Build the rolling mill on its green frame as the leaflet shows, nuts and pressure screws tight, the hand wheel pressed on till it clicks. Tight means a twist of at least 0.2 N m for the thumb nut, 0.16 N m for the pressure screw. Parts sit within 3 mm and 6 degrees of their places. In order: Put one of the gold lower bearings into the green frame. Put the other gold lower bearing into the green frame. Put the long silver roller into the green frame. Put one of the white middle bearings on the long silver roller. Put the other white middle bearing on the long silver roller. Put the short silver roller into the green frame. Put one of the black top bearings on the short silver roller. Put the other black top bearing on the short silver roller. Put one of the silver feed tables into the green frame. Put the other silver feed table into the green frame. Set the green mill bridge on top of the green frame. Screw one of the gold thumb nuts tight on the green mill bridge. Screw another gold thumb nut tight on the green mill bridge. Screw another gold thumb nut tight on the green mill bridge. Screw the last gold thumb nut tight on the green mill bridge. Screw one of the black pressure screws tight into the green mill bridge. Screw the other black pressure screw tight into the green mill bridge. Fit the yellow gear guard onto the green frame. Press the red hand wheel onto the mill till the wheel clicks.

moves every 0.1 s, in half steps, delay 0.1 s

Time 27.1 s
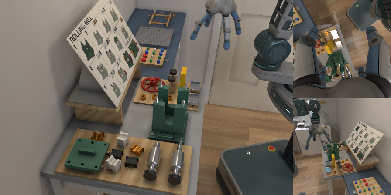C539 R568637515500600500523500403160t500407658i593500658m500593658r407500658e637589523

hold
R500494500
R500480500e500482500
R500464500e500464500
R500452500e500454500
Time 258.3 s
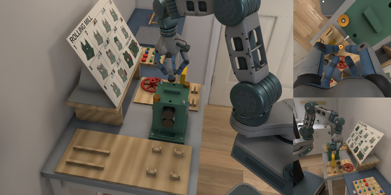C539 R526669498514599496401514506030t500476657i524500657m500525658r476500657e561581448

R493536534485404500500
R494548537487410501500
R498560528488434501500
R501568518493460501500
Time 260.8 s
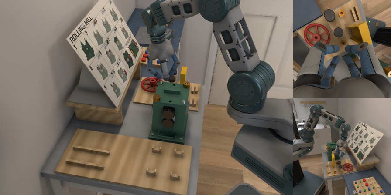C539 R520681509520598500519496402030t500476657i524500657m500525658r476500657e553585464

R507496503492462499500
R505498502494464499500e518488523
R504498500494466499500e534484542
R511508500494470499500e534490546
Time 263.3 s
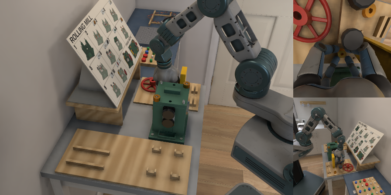C539 R526707507517599500566489425030t500476657i524500657m500525658r476500657e554589480

hold
Rt500504500i495500500m500495500r504500500
R502502501i500500499m500499500r499500500
Rt500502499i495500498m500495498r505500498
Rt500504498i491500496m500491496r508500497
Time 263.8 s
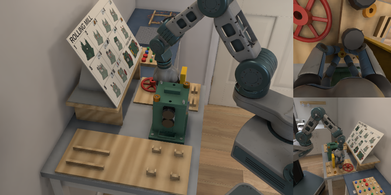C539 R525707507517599500566489425023t500479658i521500658m500521658r479500658e554589480

R502502501r508500497
Rt500504498m500492496
hold
hold
R500492500
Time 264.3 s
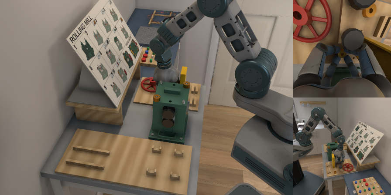C539 R526707507517599500566489425021t500480657i520500657m500520657r480500657e554589480

R500480500
R500470500
R502468501t500502499i495500498m500495498r505500498
R500478500
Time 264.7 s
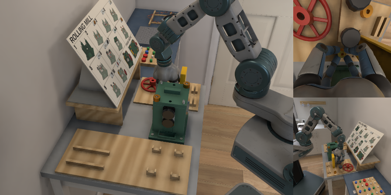C539 R526704507517599501566489425021t500480657i520500657m500520657r480500657e556587479

hold
R500498500
hold
hold
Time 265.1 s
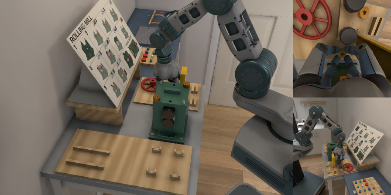C539 R526701507517599501566489425022t500479657i520500657m500520657r480500657e557586478

R492476494
R483448488498498499500
R474416480
R468394474500498500500
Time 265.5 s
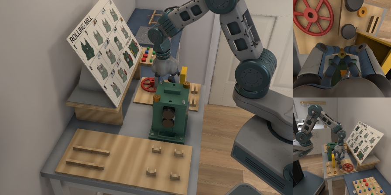C539 R523694505517599500566489426022t500479657i521500657m500520657r480500657e559584476

R465382466500496500500t500503498i493500497m500494497r506500497
R468382459500494500500t500504498m500493497r507500497
R473396444498490499500i492500497
R482420428499486497500
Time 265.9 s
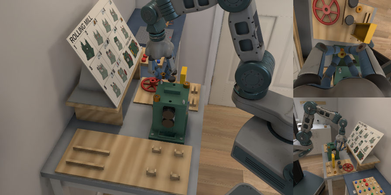C539 R516669497516599501569490428022t500480657i520500657m500520657r480500657e565579468

R490468430499486497500
R498506442
R501516468500496500500
R500506489500498500500
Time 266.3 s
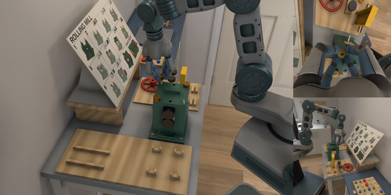C539 R515664484517599502574489434022t500480657i520500658m500520657r480500657e568577460

R500500500t500503499i494500497m500494497r506500497
Rt500502500i495500498m500495498r505500498
R500500500
R500504500
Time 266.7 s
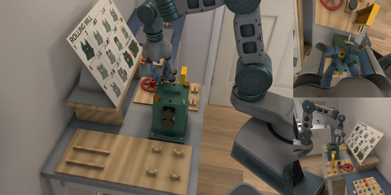C539 R515664484517599502574489434022t500479657i520500658m500520657r480500657e568577460

R500512500
R500518500497500501500
R500518500
R502512501
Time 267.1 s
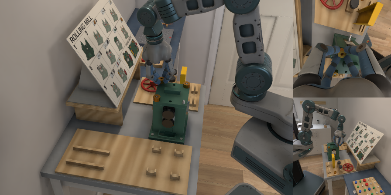C539 R515667484517599501574488434022t500479657i521500658m500520657r480500657e567577460

hold
Rt500503498i494499497m500494497
Ri493499497r507499497
Rt500504499i492499497m500493497r508499497
R500502500t500503499i494499498m500495498r506499498
Rt500501499i498500499m500498499r502500499
Rt500499500i501500500m500501500r499500500
Rt500497500i503500500m500503500r496500500
Rt500496500i504500500m500504500r496500500
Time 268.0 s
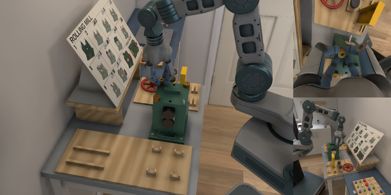C539 R515668484516599501574489434024t500479657i522500658m500521657r479500657e567577460

R500502500m500503500
Ri503500500m500503500r498500500
hold
Rt500499501r499500500
R502500501500496504500
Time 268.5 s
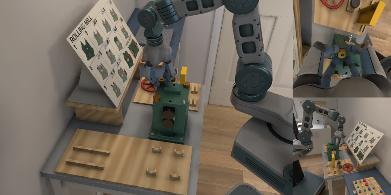C539 R515668484516599501574488434032t500475657i526500658m500526657r475500657e567577461

R502500501500492511500
R504500502497490516500
R504500502496488518500
R504500502497490516500
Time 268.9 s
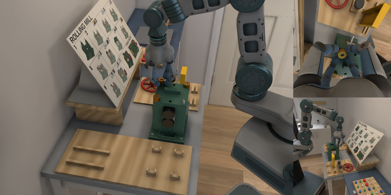C539 R515669484508600501579494439033t500474658i526500658m500526657r475500657e571576461

R502500501498492514500
hold
hold
hold
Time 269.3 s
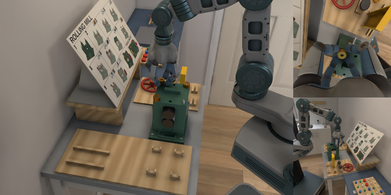C539 R515669484500600500582500443033t500474658i526500658m500526657r475500657e577575461

Rt500506500i495500500m500495500r505500500
hold
Rt500506500i495500500m500495500
Rt500506500i495500500m500495500r500500501
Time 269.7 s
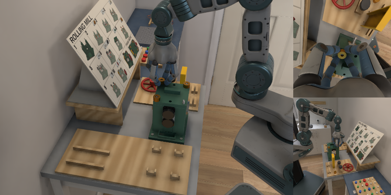C539 R515669484500600500582500443024t500479658i522500658m500522658r478500658e577575461

Rt500501500i495500500m500500499r499500500
Rt500503498i497500498m500497498r504500498
Rt500506496i494500496m500492496r509500496
Rt500505497i495500497m500493497r507500497
Rr505500498
hold
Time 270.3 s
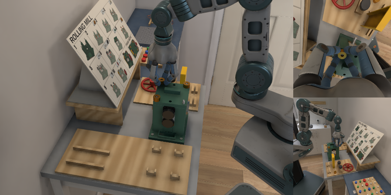C539 R515669484500600500582500443022t500481657i520500657m500521657r479500657e577575461

hold
R500500500500548500500
R500500500500598500500r505500498
R500500500500620500500t500505498i494500497m500493497r506500498
R500500500500622500500t500506498i493500497m500492497
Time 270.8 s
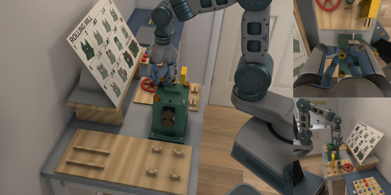C539 R515669484500600500549500413022t500481657i520500657m500521657r479500657e576575460

R500500500500622500500m500491497r507500497
R500500500500622500500
R498500499501622498500
R498500499501624498500
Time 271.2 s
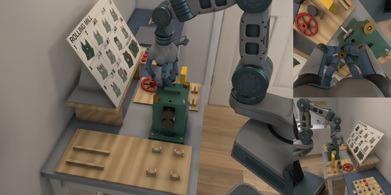C539 R515669484500600500462499407021t500481658i520500657m500521658r479500657e575575456

R497500501500624500500
R499500502500622500500
R499500502500622500500
R499500502500622500500
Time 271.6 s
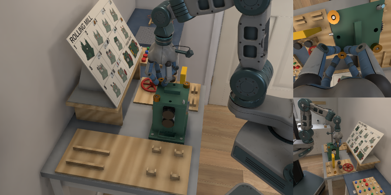C539 R515669484500600500404500472021t500481658i520500657m500521658r479500657e573575452

R499498502500622500500
R498498504501622498500
R500500504501622498500
R500500504500624500500
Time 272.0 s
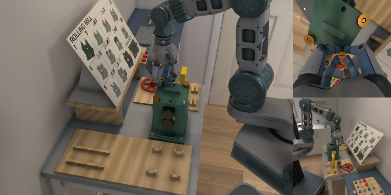C539 R515669484500600500418501557021t500481658i520500657m500521658r479500657e571575449

R500498504502624501500
R500498504502622501500
R500498504500622500500e489502482
R502498505500622500500
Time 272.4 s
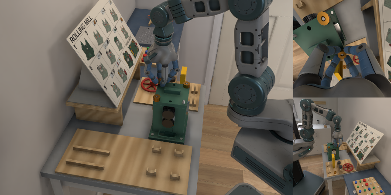C539 R515669484500600500494500600021t500481658i520500657m500521658r479500657e569575446

R503500503500624500500
R503498503502624501500
R501498503500622500500
R501498503500622500500t500505498i494500498m501494498r504500499
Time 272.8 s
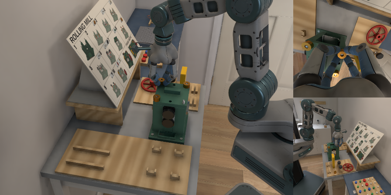C539 R515669484500600500574500567021t500480658i520500657m500521658r479500657e567576443

R501498503501622498500t500502499i498500499m500498499r501500499
R502498501501606498500t500499500i501500500m500501500r499500500
R502500501500524500500t500497500i504500500m500503500r497500500
R502500501500434500500t500496500i504500500m500504500r497500500
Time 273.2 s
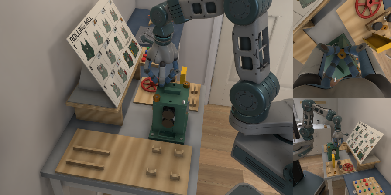C539 R515669484500600500600500496024t500479658i521500657m500522658r477500658e566577441

R500500500500386500500m500503500
R500500500500376500500m500501500r500500499
R500500500500376500500t500499500r501500500
R500500500500378500500
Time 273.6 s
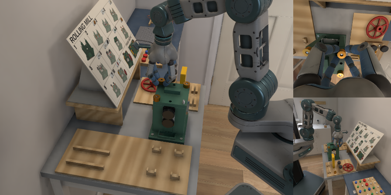C539 R515669484500600500573500569030t500476658i524500657m500525658r475500657e567576443

R500500500500378500500
R500498500499378502500e506500507
R500500500498378499500
R500500500500378500500r499500500
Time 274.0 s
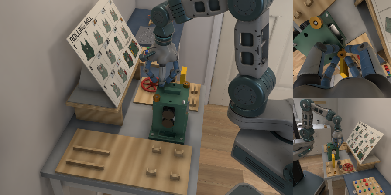C539 R515669484500600500492500600030t500475658i524500657m500525658r476500658e569575444

R500500500500378500500
R502500501500378500500
R500500500500378500500
R500500500500378500500t500500499
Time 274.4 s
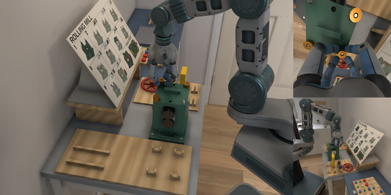C539 R515669484500600500417500555030t500475658i524500657m500525658r475500658e570575447

R500500500500378500500
R500500500500378500500
R500500500500378500500
R500500500501378498500
